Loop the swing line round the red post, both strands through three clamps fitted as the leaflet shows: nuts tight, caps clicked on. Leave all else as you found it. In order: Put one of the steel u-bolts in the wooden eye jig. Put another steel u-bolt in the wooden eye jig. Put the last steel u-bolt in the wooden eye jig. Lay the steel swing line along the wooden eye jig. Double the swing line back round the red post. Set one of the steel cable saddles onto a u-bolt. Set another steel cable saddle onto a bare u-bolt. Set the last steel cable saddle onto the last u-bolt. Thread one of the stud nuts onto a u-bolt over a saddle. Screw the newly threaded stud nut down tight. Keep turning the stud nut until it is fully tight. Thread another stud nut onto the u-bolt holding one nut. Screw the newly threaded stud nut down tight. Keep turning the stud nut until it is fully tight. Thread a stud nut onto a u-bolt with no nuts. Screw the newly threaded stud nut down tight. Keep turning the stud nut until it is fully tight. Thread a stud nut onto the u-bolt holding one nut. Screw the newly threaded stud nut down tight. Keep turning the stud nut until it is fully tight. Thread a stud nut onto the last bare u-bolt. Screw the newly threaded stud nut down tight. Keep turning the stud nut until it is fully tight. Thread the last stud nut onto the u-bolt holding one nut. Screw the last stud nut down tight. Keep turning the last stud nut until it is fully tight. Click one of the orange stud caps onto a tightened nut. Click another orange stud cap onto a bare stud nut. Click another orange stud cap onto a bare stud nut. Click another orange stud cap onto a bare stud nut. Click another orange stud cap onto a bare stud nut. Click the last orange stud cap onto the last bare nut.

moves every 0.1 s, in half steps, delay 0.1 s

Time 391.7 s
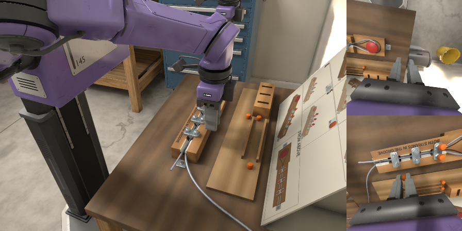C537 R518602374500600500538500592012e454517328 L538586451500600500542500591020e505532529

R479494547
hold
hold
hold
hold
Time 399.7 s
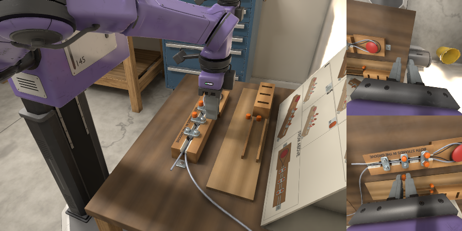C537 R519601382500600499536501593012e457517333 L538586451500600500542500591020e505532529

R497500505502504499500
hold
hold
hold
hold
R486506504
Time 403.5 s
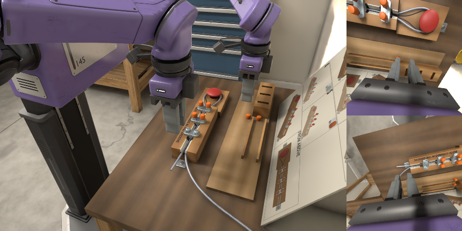C537 R496587350501600501540499592018e427513311 L547603400500600501538500592024e524529480

R416492369e371558451
R429494388499502502500
R444496413
R468500448 L502500499
R485500475
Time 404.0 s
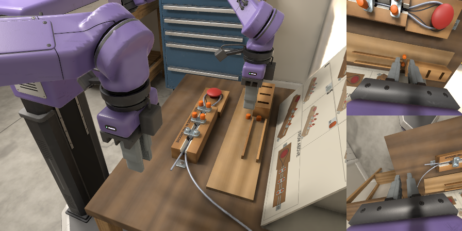C537 R480586325500600501541499591018e400525300 L547605395500600500538500593024e524531474

hold
hold
hold
R498500501 L491510504500498500500
L483522506500496500500
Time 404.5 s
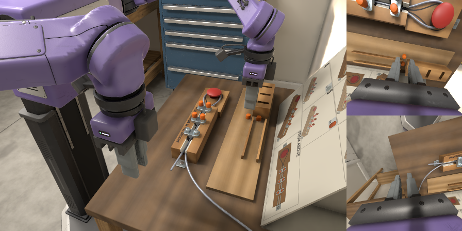C537 R480586324500600500541500591018e400525300 L547605395500600499538500593024e524531474

L486534508
L491540504
L499544502
L500544500
L500530500
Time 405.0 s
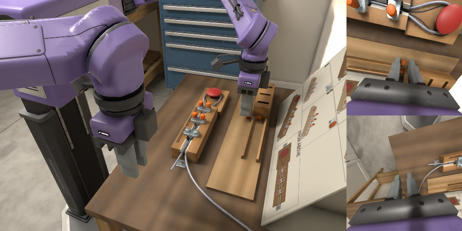C537 R480586325500600500541500591018e400525300 L546612396500600500536500593024e524533474

hold
L498504501
hold
R500500500 L500500500500500500476
L500500500
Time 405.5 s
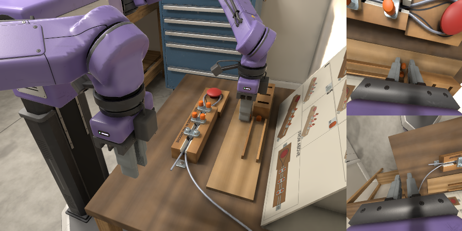C537 R480586325500600500541500591018e400525300 L545615396500600500536500593024e525534474

hold
hold
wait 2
L500476500e501496502
L500450500e497482505
L493418496e491464506
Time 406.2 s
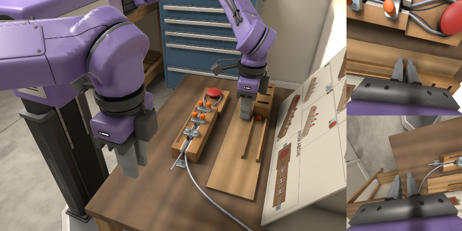C537 R480586324500600500541500591018e400525300 L545612396500600500536500593013e524533474

L478408487e487456499
L443426465e484458479
L409458443502502499500e483466457
L384486427e479474437
L372496420e477480427
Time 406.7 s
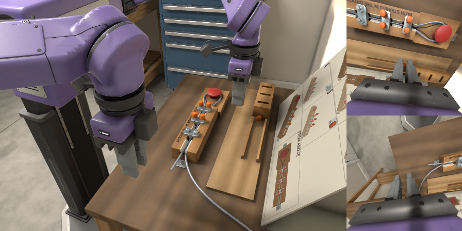C537 R480586325500600500541500591018e400525300 L536599390501600500537500593013e522526472

L372500420501502502500
L377500425499504502500
L401506439
L429512457e482500453
L461512477e491506473
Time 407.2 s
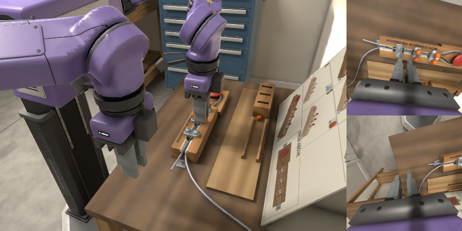C537 R480586324500600500541500591018e400525300 L510600373500600500538500592013e515522454

Le497506490
hold
L500500500
hold
hold
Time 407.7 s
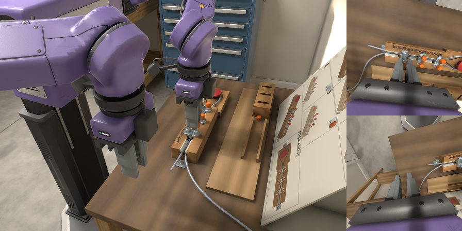C537 R480586325500600500541500591018e400525300 L508601372500600500538500592013e515523452

hold
hold
L489502505
L475504509
L468508512
L466510513500498500500
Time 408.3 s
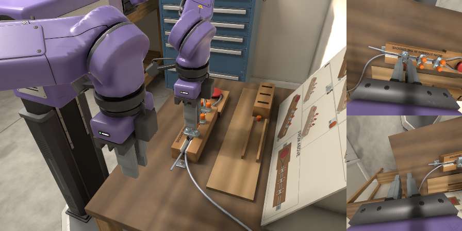C537 R480586324500600500541500591018e400525300 L506601372500600500539500592013e515523453

L476516510e502502499
L487520505e503508497
L496516501e505512497
L500510500
hold
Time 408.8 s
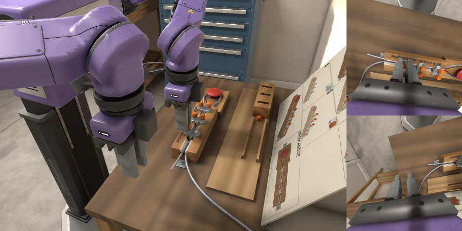C537 R480586324500600500541500591018e400525300 L502604374500600500538500593013e515523452

hold
hold
L502508499
L502512499
L502518499
L502522499
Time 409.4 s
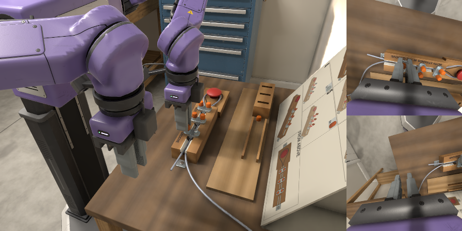C537 R479586325500600500541500591018e400525300 L502605374500600499538500593013e515523452

hold
hold
L502512499
L502504499
L502502499
hold
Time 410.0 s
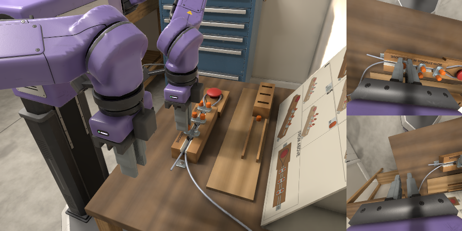C537 R480586325500600500541500591018e400525300 L502605374500600500538500593013e515523452

L500502500
hold
hold
hold
L500502500500500500510
L500502500500500500506
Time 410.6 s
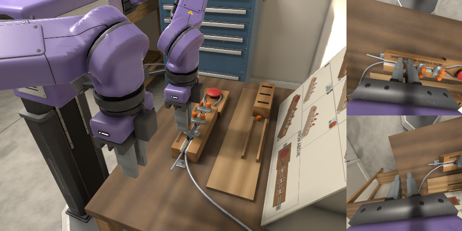C537 R480586325500600500541500591018e400525300 L502605374500600500538500593013e515523452

hold
hold
L502488499
L502466499
L511440503500510500504e499482519
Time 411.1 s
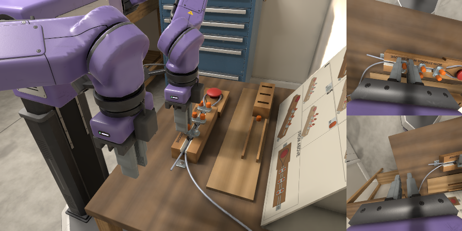C537 R480586324500600500541500591018e400525300 L502603374500600500538500593019e515522453

L529424509500526500500e506486530
L554428515500548500500e516502539
L580452522500568500500e527522540
L594478527500582500500e533540541
L603494529500588500500e533550539
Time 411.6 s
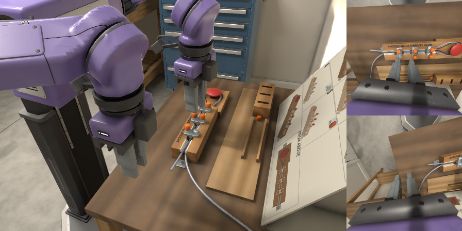C537 R480586325500600500541500591018e400525300 L513591377500600500568500574023e518523460

L600500528500590500500e529552534
L600500528502590499500e524552529
L600500528502590499500e520550522
L603502529499590498500e518548520
L603508529499590498500e515548517
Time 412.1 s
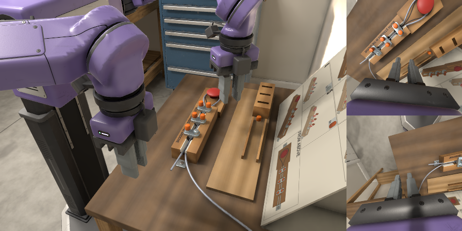C537 R480586324500600500541500591018e400525300 L532591383499600500597500523023e523532466

L601518529499590498500e513550511
L587542525500580500500e510554506
L567570520500560500500e509560502
L542586512499538498500e506556500
L520582505499520498500e504550501
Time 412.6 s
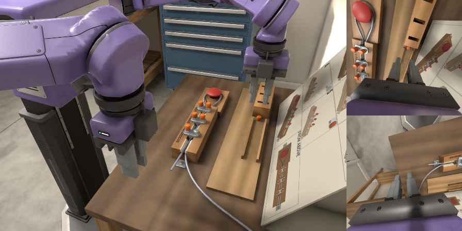C537 R480586325500600500541500591018e400525300 L551599388499600500595501467023e525543468

L507560502
L500532500
hold
hold
hold
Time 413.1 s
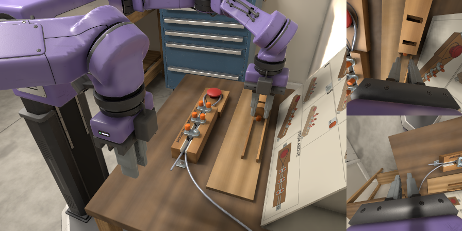C537 R480586325500600500541500591018e400525300 L553608389500600500592500462023e526550468

hold
L500500500
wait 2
L502506506500500500494
L503512510
L504518515
L506518515
L505518511
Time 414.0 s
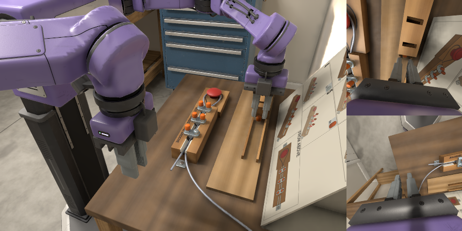C537 R480586324500600500541500591018e400525300 L553610390500600500592500462017e526551469

L502514506
L501514502
L500512500
hold
hold
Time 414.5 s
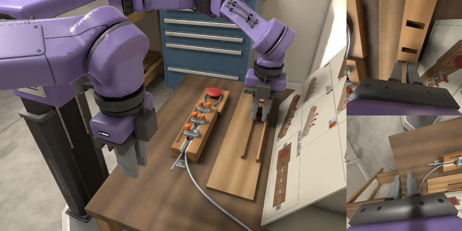C537 R480586324500600500541500591018e400525300 L554613391500600500592500462017e526552470

L500504500500500500492
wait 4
L500504500
hold
hold
L499504496
L498502492
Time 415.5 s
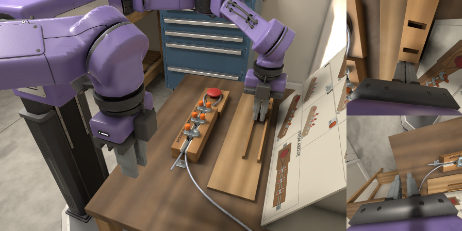C537 R480586325500600500541500591018e400525300 L554613391500600500592500462007e526552470

L497502488
L496502486
L496502485
L496502485
L496502485
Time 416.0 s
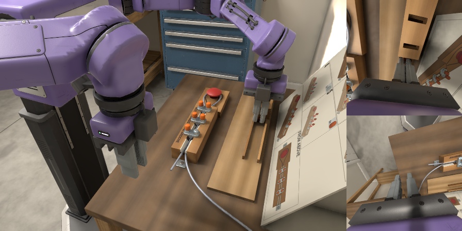C537 R480586325500600500541500591018e400525300 L553613389500600500592500462007e526552468

L496502485
hold
hold
L499502498
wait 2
L500494500500492500511e501502502
